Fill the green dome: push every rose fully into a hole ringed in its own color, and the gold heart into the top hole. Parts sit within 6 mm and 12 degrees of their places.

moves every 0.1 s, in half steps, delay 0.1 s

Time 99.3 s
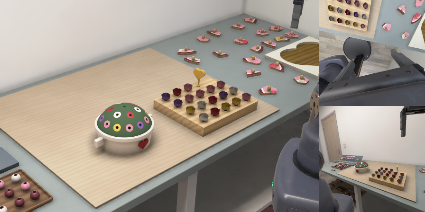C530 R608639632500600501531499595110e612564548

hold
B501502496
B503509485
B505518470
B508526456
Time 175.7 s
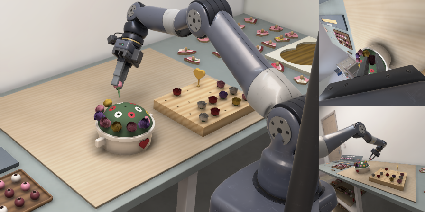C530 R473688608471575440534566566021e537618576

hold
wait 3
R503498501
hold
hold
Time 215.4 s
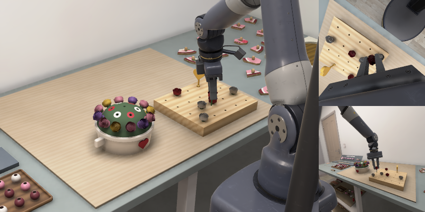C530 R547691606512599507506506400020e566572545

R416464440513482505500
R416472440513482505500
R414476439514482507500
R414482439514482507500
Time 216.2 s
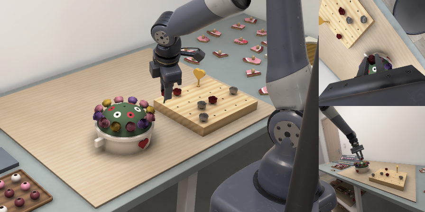C530 R508677579501595532532530410020e561566523

R429498454513482505500
R443502465513482505500
R464508480511486504500
R483510493506490504500
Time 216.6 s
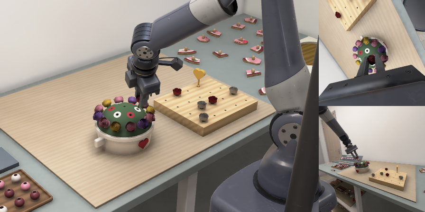C530 R491676569493590542543541419020e555568519

R495506498504494503500
hold
hold
R503500501
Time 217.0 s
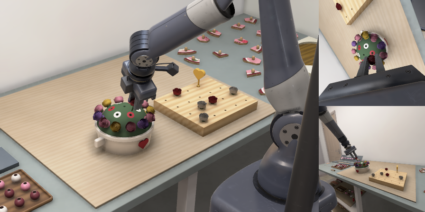C530 R488678568489589545546544423020e553568519

R503502501
R501512506499500503500
R497520512
R497522512499498503500
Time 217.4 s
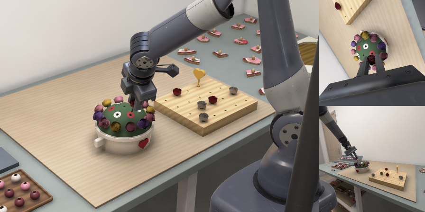C530 R488680568488589544546544423020e553568519

R495518509501498502500
R497520508
R495522509
R494526512
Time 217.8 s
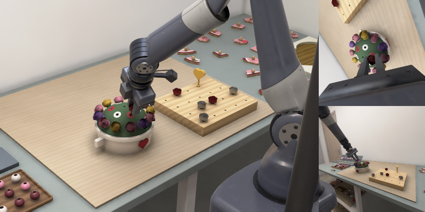C530 R487684570487589544546545423020e549570522

R493530512
R494526512
R497516508
R500514504
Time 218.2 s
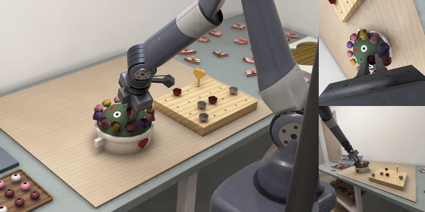C530 R486689572487589545546545424020e545572524

hold
hold
R501508502500500500511
R501502502
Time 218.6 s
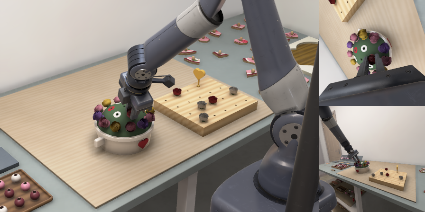C530 R486689572487588545546546424020e545573524

R501500502
R504494498
R506484495
R509474491
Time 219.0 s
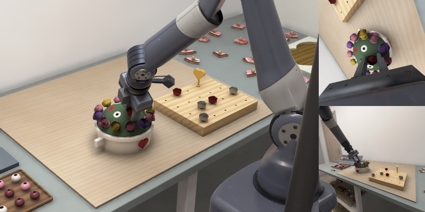C530 R486689572487588545546545424031e545573524

R515464489498498496500
R523462489496498491509
R545470505494496487500
R566484526494494483500
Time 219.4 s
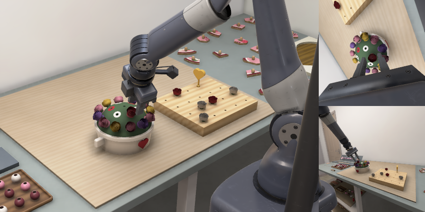C530 R490681570490590543549542424039e551569521

R582498543492494479500
R590508550492494479500
R593514556492494479500
R591518556492492479500
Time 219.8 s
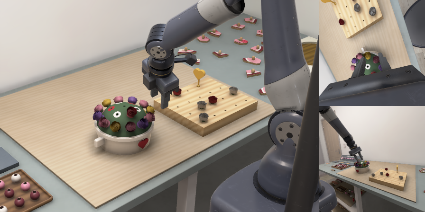C530 R508681580501593538558530424040e557567524

R590526555492492479500
R587530554492494479500
R586536554494494478500
R579542553495494480500
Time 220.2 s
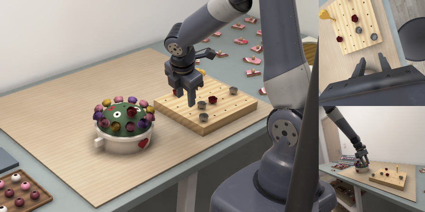C530 R527687591514594532565516426040e559569531

R567554543493494481500
R551560533493494481500
R531562519495494485500
R512554507
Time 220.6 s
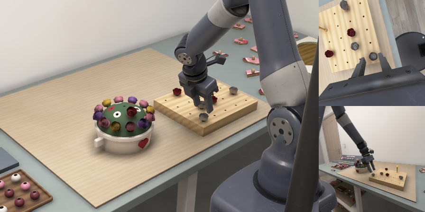C530 R541700600526593528570502429040e556574543

R503538501
R502524499
R501512497500500500500
hold
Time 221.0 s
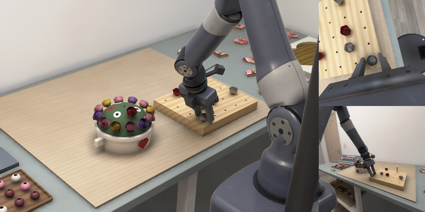C530 R541707600527592528571501429040e552579550

R500498500
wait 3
R500500500500500500473
hold
hold
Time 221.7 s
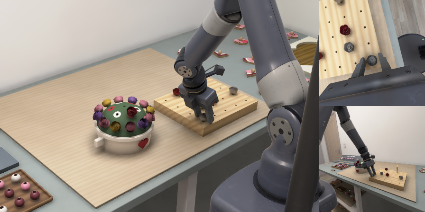C530 R541708600527592528571501429039e551580550

R502498499
hold
hold
R502492499
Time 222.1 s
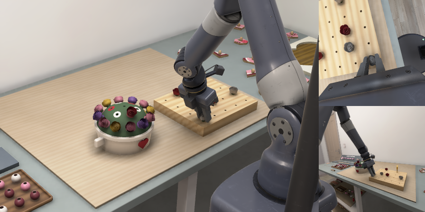C530 R541708600527592528571501429020e551580550

R502480499
R500462500502500499500
R499448498
R488438497504500498500
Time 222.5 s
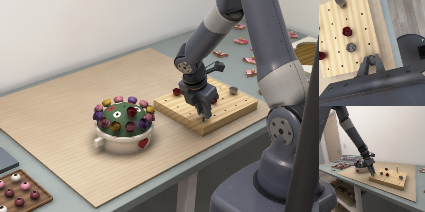C530 R541703600527592528571501429020e553577547

R466438494509500496500
R442442490512500492500
R423444483512500492500
R415452479512500492500
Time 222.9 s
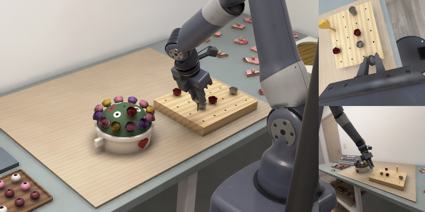C530 R534690599530589533571503429020e554573539

R412458473513500494500
R412464469513500494500
R412468464513498494500
R412474460512498492500
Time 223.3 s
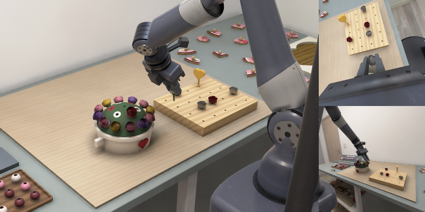C530 R514681594535584541571505430020e546574533

R412478455513500494500
R415484452513500494500
R416488449513500494500
R421492445513500494500
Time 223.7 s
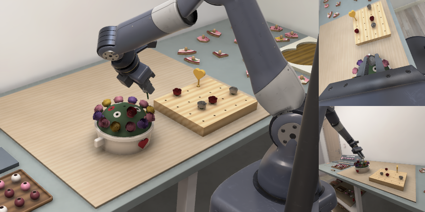C530 R495676584539578549572508431020e535579528

R429498443510500493500
R439504447510498493500
R453508458513498494500
R472510473511500495500
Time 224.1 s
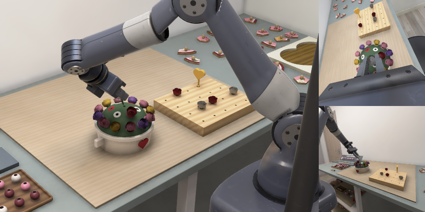C530 R478676572543571556572510432020e523587522

R487512486507500497500
R498508496504500498500
hold
hold
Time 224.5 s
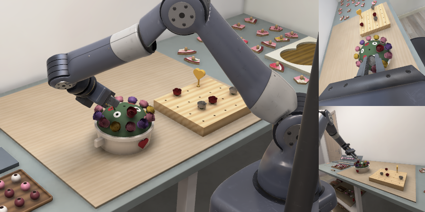C530 R474678568545566560573512432020e518592520

hold
hold
R505500502
hold
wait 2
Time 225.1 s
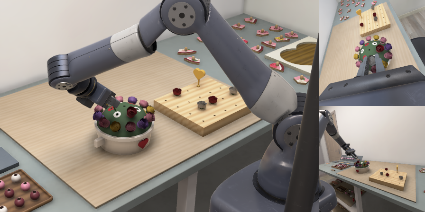C530 R474678569545566560573512432020e518592520

R504508505501498502500
R509518509499498503500
R510522511
R506520508
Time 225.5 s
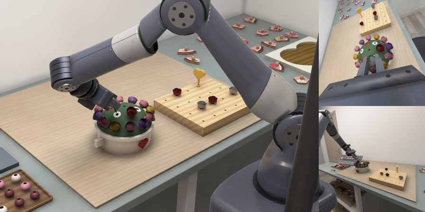C530 R475681570544567560573512433020e518592521

R506518508
R509520509
R510526513
R510530515
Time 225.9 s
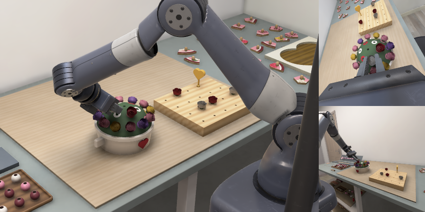C530 R476685572544567560573512433020e516594522

R508524512
R506516508
hold
hold
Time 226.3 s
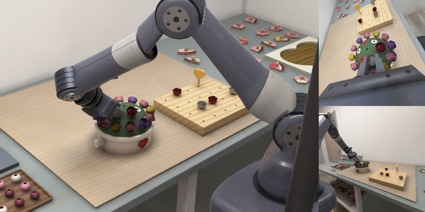C530 R477688573544567560573512433020e515595523

R504506503500500500511
R503500501
hold
R502492499
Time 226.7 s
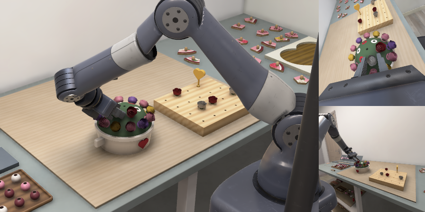C530 R477689573544566560573512433031e515596523

R499482494
R497470488
R497462488498498501500
R503460496496496502509
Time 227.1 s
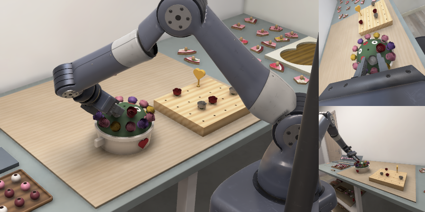C530 R476685572544567560573512433031e516594522

R519462522493496503500
R537472551490494502500
R551482575490492502500
R558492585490492502500
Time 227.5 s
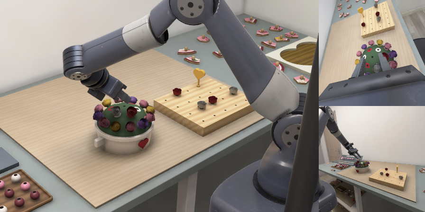C530 R481678579540571558576510436040e523588524

R560502589490494502500
R560510589490494502500
R561516591490492502500
R560518589490492502500
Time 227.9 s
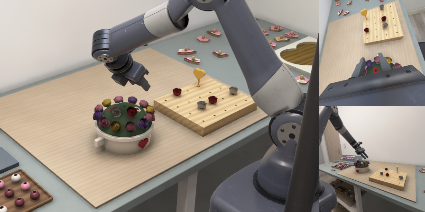C530 R492678595537575555579507438040e532583533

R559522587491492504500
R557526588491494504500
R556532586492494502500
R556536584492492502500
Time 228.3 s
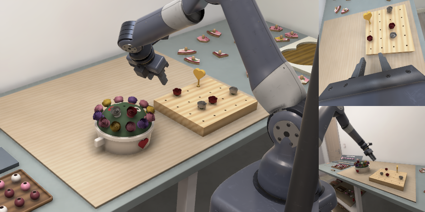C530 R506684617531580551582504443040e538583543

R555540583491492504500
R553546579491492504500
R545550567490492502500
R536550552492494502500
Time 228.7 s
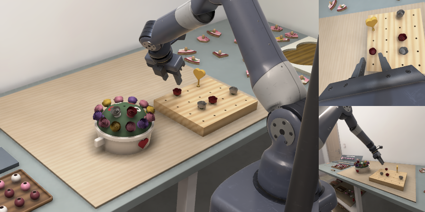C530 R518694634527584547585502448040e543588556

R524550531495496503500
R510548513496498502500
R504538503498498501500
R499524498
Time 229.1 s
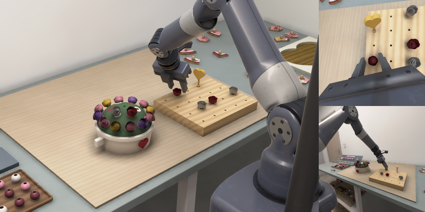C530 R522705641525587544586501450040e544595564

R501510497
hold
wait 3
R499498498
hold
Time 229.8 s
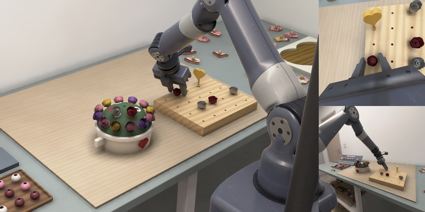C530 R522707640524587544587501450040e543596565

hold
hold
R503500496
R503500496500500500473
hold
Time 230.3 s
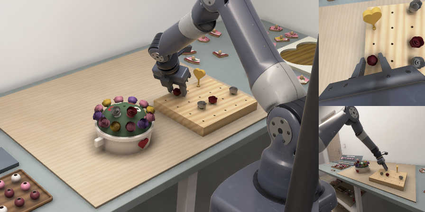C530 R522707640524587544587501450040e543596565

hold
hold
hold
hold
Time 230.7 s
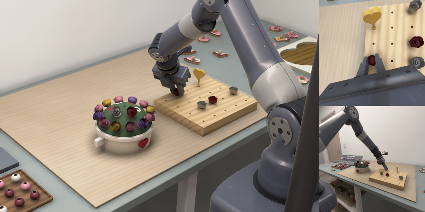C530 R522707640524587544587501450021e543596565

R502496499
R502484499
R502468499
R501452497
R497440493500498496500
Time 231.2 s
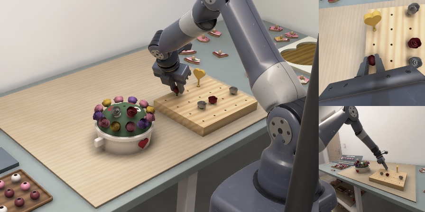C530 R522704640524587544587501450020e544595564

R481434478500496491500
R461436461498494487500
R447440443498492486500
R438446434498492486500
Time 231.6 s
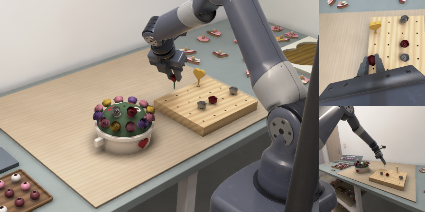C530 R517691636528585544588496453020e544589557

R436456431498492487500
R433462428498492487500
R432468426498492486500
R432472426498492486500
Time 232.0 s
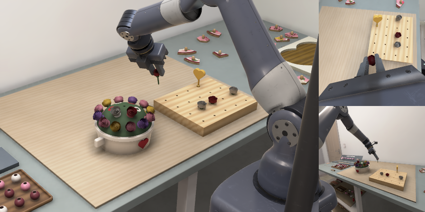C530 R503681621534583545590486458020e537586548

R432478426498492486500
R431480424498492487500
R431486424498492487500
R431490424498492486500
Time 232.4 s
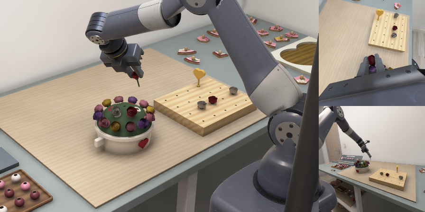C530 R487676605540579546590476464020e528589540

R434496425498492486500
R438500430498490487500
R449504440498490487500
R463508455498492487500
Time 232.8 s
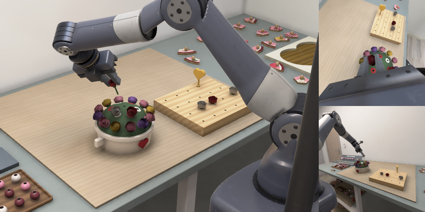C530 R472675589545576548589466471020e518596533

R480512472499494489500
R494512487499496494500
R501506497
R503502501500500500500
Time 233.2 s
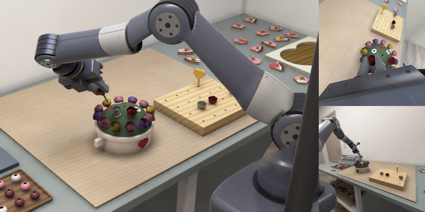C530 R466678582548572549588459475020e512601530

hold
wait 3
R504498500
hold
R505498502
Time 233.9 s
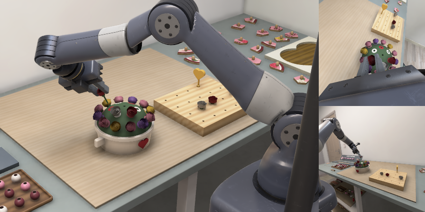C530 R466678582548572549587458475020e512602530

hold
hold
hold
R508508498
R513520498
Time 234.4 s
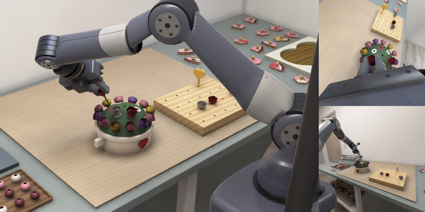C530 R466678583548572549587458475020e512602530

R515522499498500501500
R513518500
R513518500
R515522499
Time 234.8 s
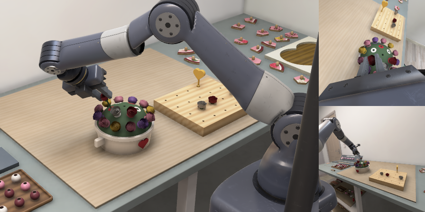C530 R468682582548573549588458476020e513601530

R516526501
R518530500
R515524499
R511514499
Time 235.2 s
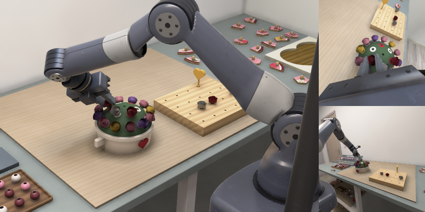C530 R471688582548573549588458475020e512602531

R511512499
hold
hold
R506506499500500500511
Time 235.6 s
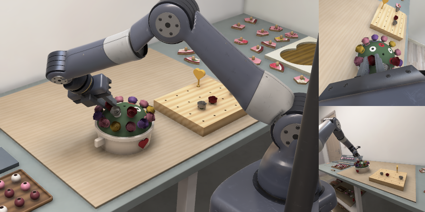C530 R471688582548572550588459476020e513602531

R503500501
R503498501
R501492502
R496482500
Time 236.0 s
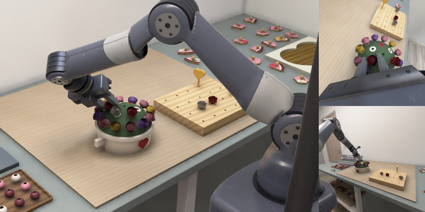C530 R471689583548572550588459476031e513602531

R491472500
R489464501500502504500
R495460504499504507500
R522464518498506510500
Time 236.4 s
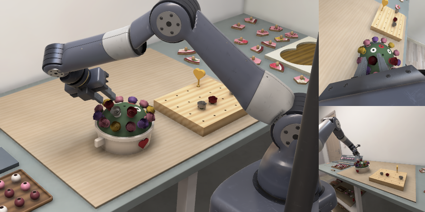C530 R469683583547573549588460475031e513601530

R552476531498508514509
R575488542499510516500
R589496546499510516500
R594504548498508514500
